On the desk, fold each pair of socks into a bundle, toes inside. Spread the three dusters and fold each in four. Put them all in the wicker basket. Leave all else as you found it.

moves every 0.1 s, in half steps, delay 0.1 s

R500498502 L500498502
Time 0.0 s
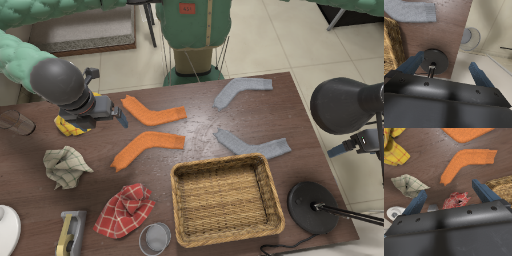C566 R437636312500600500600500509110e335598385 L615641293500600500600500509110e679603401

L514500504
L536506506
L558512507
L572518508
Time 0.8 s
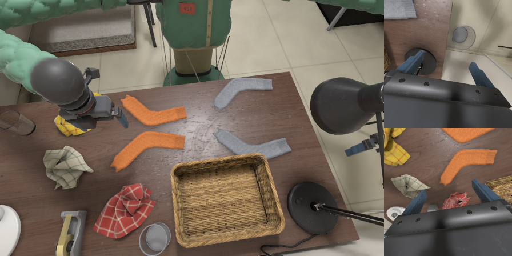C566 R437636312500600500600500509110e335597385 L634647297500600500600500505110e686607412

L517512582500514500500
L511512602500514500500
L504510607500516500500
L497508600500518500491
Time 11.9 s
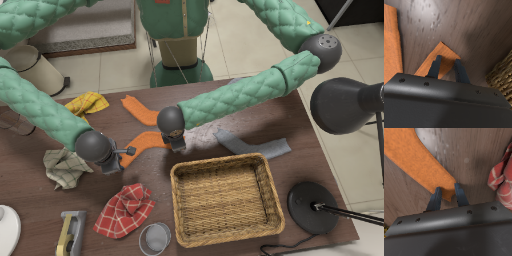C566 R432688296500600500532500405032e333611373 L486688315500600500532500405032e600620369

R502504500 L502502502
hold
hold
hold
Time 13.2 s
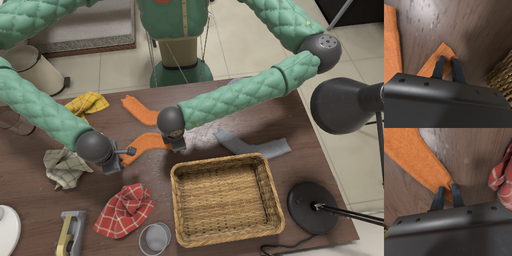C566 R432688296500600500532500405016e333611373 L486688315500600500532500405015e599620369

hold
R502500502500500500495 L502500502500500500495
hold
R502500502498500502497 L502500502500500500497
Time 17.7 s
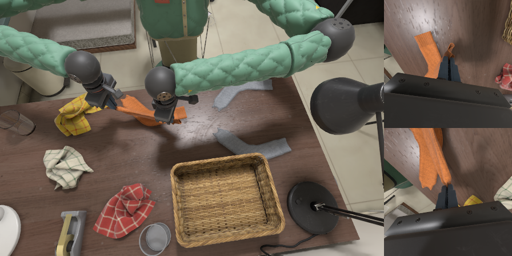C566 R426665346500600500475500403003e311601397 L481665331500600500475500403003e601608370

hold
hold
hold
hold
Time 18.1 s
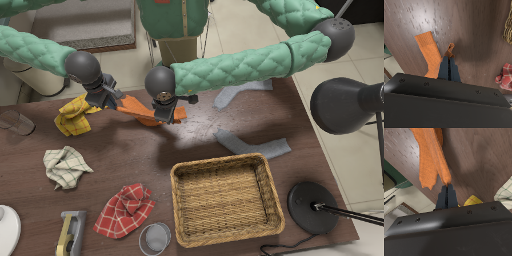C566 R426665346500600500475500403003e311601397 L481665331500600500475500403003e601608370

hold
hold
hold
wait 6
R502498504492502503500 L502498502492502503500
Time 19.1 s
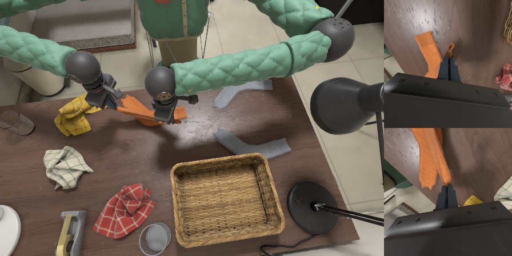C566 R426665346500600500475500403003e311601397 L481665331500600500475500403003e601608370

R502498504483502504500 L502498502483502504500
R504496504475500507500 L504498504475500505500
R502496504471500509500 L501496506471500507500
R502498504467500508500 L502498504467500508500
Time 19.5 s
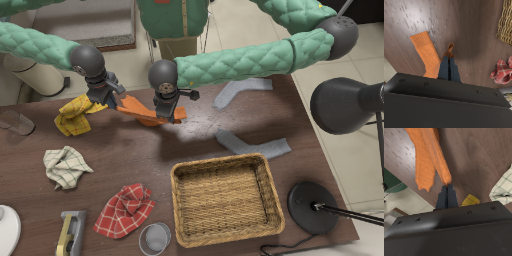C566 R426665346496599484475484405003e311601398 L481665332496599484475484404003e605608372

R502498504463500508500 L502498502463500510500
R504496504463500510500e505498494 L502498504462500512500
R504496504463500510500 L501496506463500510500e523508513
R504496504465500510500 L504496504465500508500
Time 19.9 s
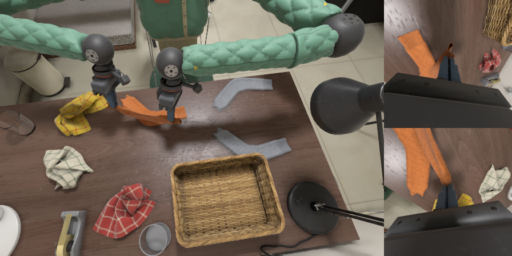C566 R426665346489590459477457412003e310600399 L481665332490590459478457412003e611609376

R501494506467500508500 L502494504467500508500
R502496504473500507500 L502496504473500507500
R502494502479500506500 L502496504479500506500
L502496504
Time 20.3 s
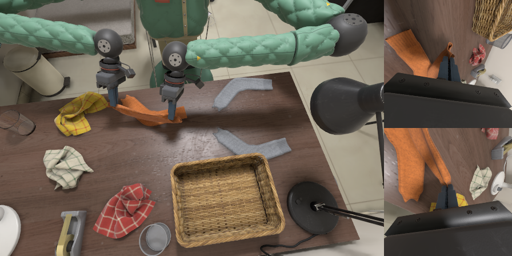C566 R426664347485580441480440423003e312601397 L481664333485580442480440423003e614611378

R502498502496500502500 L502496502496500502500
hold
hold
hold
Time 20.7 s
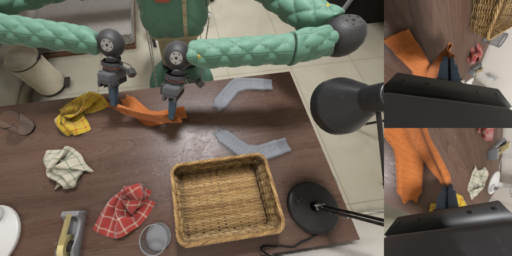C566 R426664347485579440480438424003e312601397 L481664333485579440481438424003e614611378

R502496502
R500496500 L502498500
R497496488 L497498488
R495498475 L495498475
R491500469 L492500467
R491502469 L491502469
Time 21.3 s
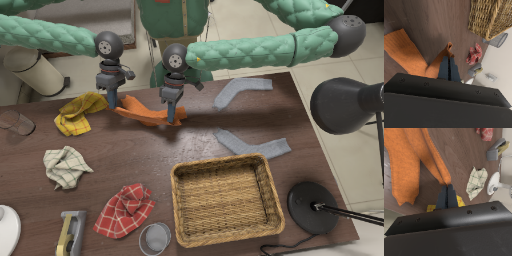C566 R425665342485579440480438424003e311602397 L480664328485579440481439424003e613612377

R496504479 L496506479e489506493
R501508494 L501510494
R505514513500500500500 L505514511
R507520527502500500500 L509518527500500500500
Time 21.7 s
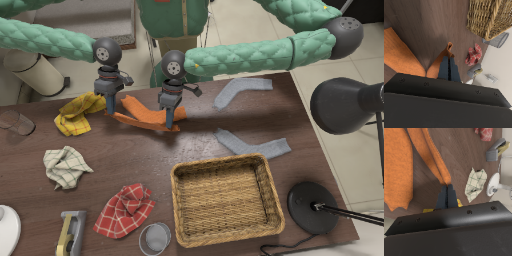C566 R424667340485579440480439424003e311603397 L480667326485579440481438424003e612613376

R510514535508500499500e509500493 L510514535504500498500
R512508540512500497500 L511510542506500499500e506508505
R511504542515500496500 L511506542506500499500e506502505
R511504542515500496500 L511504542506500499500e506502505
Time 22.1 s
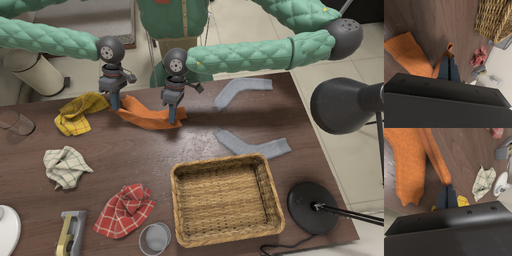C566 R426670348486583446479445419003e312602397 L482670334486581443480441422003e614614377

R512508540517500496500 L510510539508500497500e508506503
R510512535517500496500 L510512535508502497500e502510502
R509516531517500496500 L509516531508500499500e506508503
R509520527515500496500 L509520527508500499500e506512503
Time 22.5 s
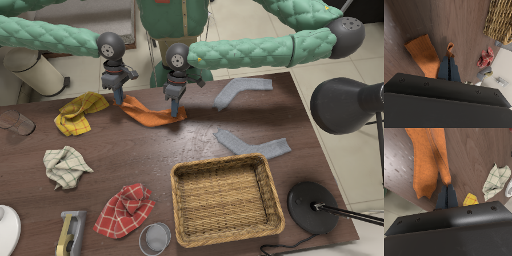C566 R428673355489590457478455413003e312603396 L483673341487584448479446418003e615614378

R507518523512500497500 L507518523506500499500
R506514517510500499500 L506514517506500499500
R503508510506500499500 L503508510
hold
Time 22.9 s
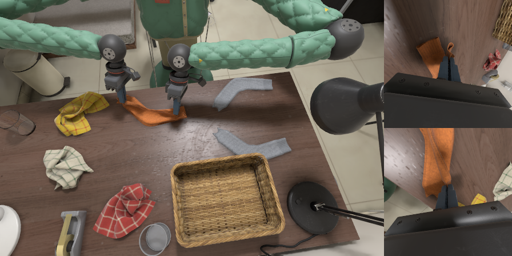C566 R429677359491593463477462410003e312604396 L484677344488587452478450416003e616616379

hold
hold
R503500508502500500500 L503500506500500500500
R506506515504500498500 L505506513504500498500
R506512519506500499500 L506512519506500499500
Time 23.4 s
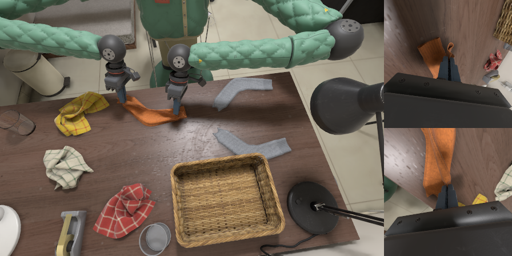C566 R429677360491593464477463410003e312605396 L485677345488587452478451416003e616616379

R506516519508500499500 L506516521508500499500
R506518519510500497500 L506518519508500497500
R506520515510500497500 L504520515508500497500
R503518510510500497500 L503518510508500499500
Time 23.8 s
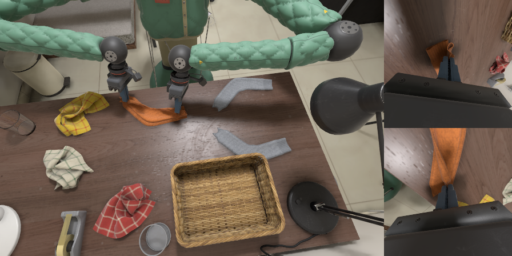C566 R430681363493595470476469408003e312607395 L485681349489590457478456413003e616618378

R501514506508500499500 L503516506506500499500
R502506504
L502500504
hold
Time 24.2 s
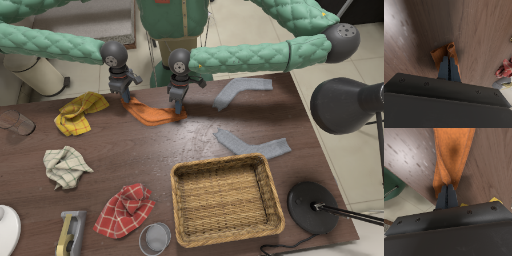C566 R430684364493597475476474406003e312608395 L486684350490591461477459411003e616619378

hold
R502498502500500500510 L502498500500500500510
R502498502500500500505 L502498500500500500505
R502496502500500500511 L500498502500500500508
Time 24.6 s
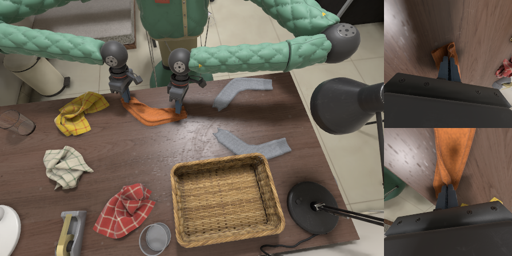C566 R430684364493597475476474406003e312608395 L486684350490591461477459411013e616619378

hold
R502496502500500500518 L502496504500500500518
R502496502 L504494504
R502494504500500500510 L502492504500500500510
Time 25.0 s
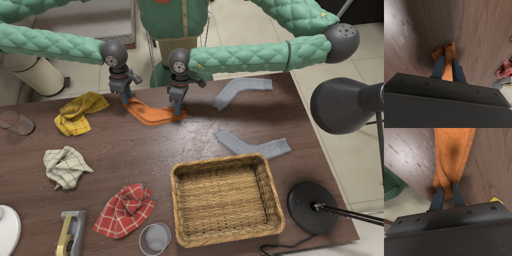C566 R430684364494597475476474406024e312608395 L486684350490591461477460411024e616619378

R502492504 L502492504
R503492506500500500508 L502490504500500500508
R503488506 L503486506
R503480506500500500506 L503480508500500500506
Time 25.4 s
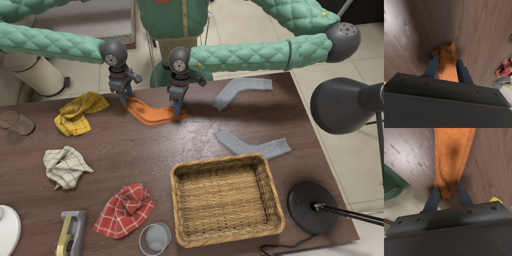C566 R431683365494597475476474406042e312608395 L486682351490592461477460411042e616618379

R503464510 L503466510
R505452513e502476502 L503454512500498502500e504474502
R505454511502492500500 L505456513504492502500
R503466508506482503500 L507468509508482501500
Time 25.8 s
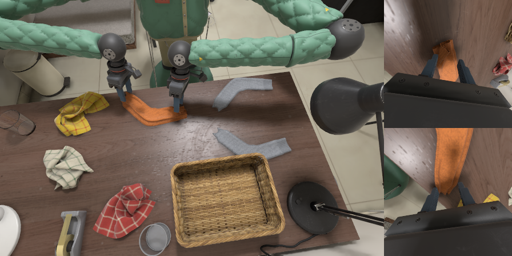C566 R431676367494597475477474406048e311603397 L486675353490592461479460411048e617613379

R502476504508474503500 L506478505514474502500
R502480502510470501503 L506480503516470504503
R500482504510468501500 L508482503516468504500
R500482504510466501500 L508482505516468502500
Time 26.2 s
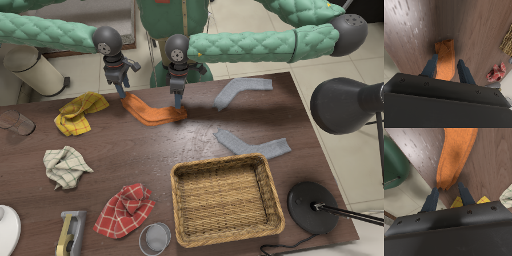C566 R431671367497598480496480402051e310602399 L488671353495595469497469405051e615612378

R500484504510466503500e495494506 L508484505516468502500
R498484502510468503500 L508486503516468504500
R496486502510468503500 L508486501516466504500
R496488502510468501500 L508488501516468504500
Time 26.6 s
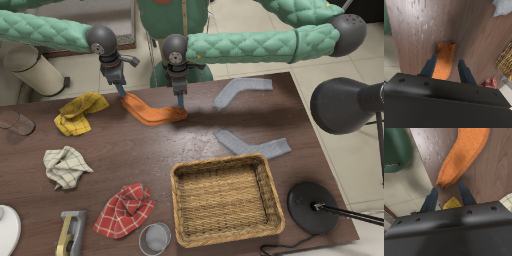C566 R431668367500599487520487403051e309601401 L489668354499598480521480404051e614612378

R492490501510466501500 L506490499516468502500e492502495
R492492501510468501500 L506492497516468502500e498500498
R492492501510470503500e500500500 L507492495516470504500e496506496
R492494501510472503500e502498496 L507494495514472504500
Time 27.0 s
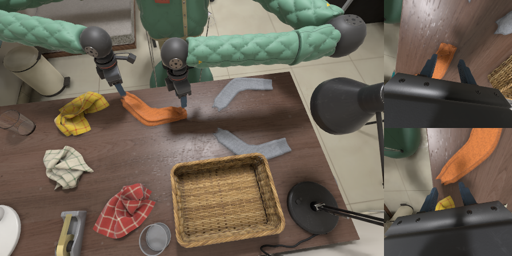C566 R429667367501600495544495410051e307602403 L490667353501600492544492410051e614612377

R494494499508478501500 L507494495510478503500
R496498502506484501500 L504498498508484501500
R498496502502490500500 L502498498506490501500
hold
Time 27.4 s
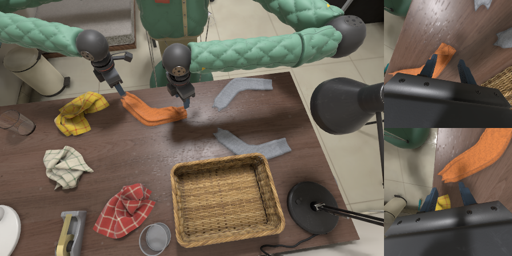C566 R427666367500600500557500418051e307602403 L491666351500600500557499418051e614612377

hold
hold
R504502502500498502497 L516496504498504500500
R506508503500494502496 L534496506498508500500
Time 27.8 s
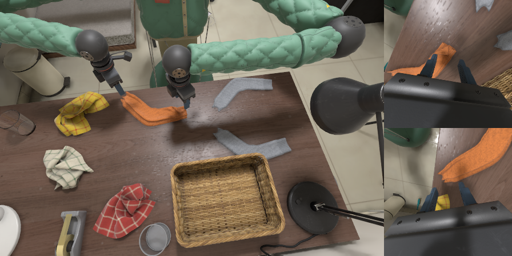C566 R427666367500600500558500418051e307602403 L491666351500600500557500418051e615613378

R508512503500490500500 L549498508500512500500
R508514503500488500500 L559498509500516500500
R508516503500486500500 L565498511500518500500
R508518503500486500496 L571498512500518500500
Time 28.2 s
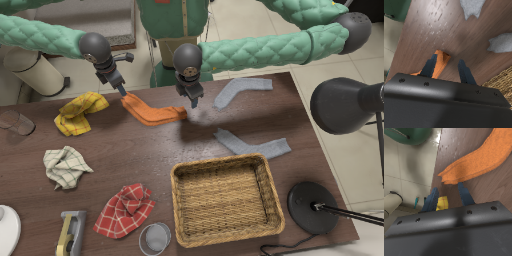C566 R428670367500600500564500423047e308603401 L502666353500600500549500413051e625614386

R508518503500486500500 L571498512500518500500
R506518503498486500500 L571496512500518500500e553504550
R502518502498488500500 L569498512500518500500e552502552
R500518502500490500500e505506492 L571498512500518500500e550506554
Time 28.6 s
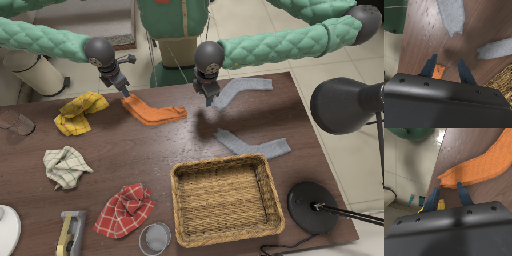C566 R429674367500600500571500430043e308606400 L517666355500600500537500407051e637615397

R502518502500492500500 L573500514500518500500e548510556
R504516500500494500500 L573500514500518500500
R502516502500496500500 L571504514500518500500
R500516502500496500500 L571504514500518498500
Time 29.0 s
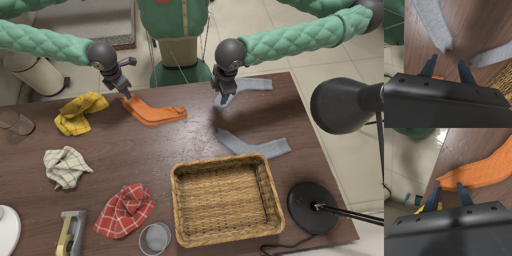C566 R430678367500600500575500434043e309607399 L532667357500600500524500403051e648616410

R500516502500494500500 L571506514500518498500
R500516502 L569506514500518500493
R500518502500496500500 L571506512500520500500e537504563
R500520502 L571506510500520500485
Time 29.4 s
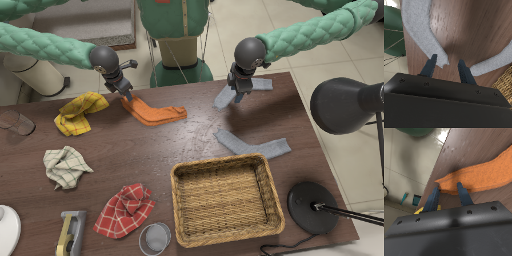C566 R429682368500600500577500436043e309609399 L547668360500600500510500401051e657618425

R500520500 L566506507500520500500
R500518500 L560508505500520500496
R500516502 L550508506500516498500
R500512502500500500497 L536504504500512498500
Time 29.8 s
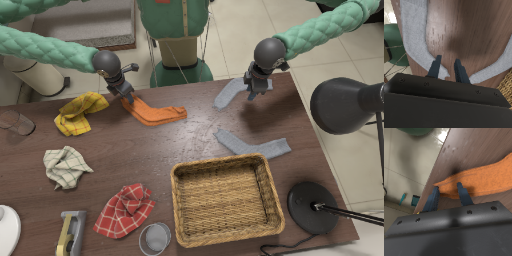C566 R430687368500600500578500437043e309611398 L561670361500600500495500400032e663619436

L520500502
hold
hold
hold
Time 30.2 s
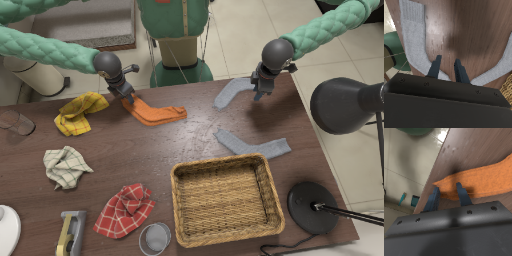C566 R430688367501600500578499437040e309611398 L564671362500600500491500400032e664620439

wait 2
R500504502500500502503
hold
L498496502
R498504502502500500497 L496496502
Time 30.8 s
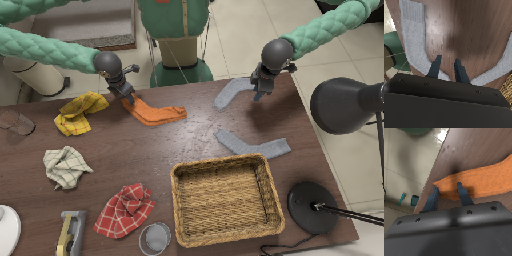C566 R430688367500600499578499437043e309611398 L564671362500600500492500400032e664620438

hold
hold
hold
hold
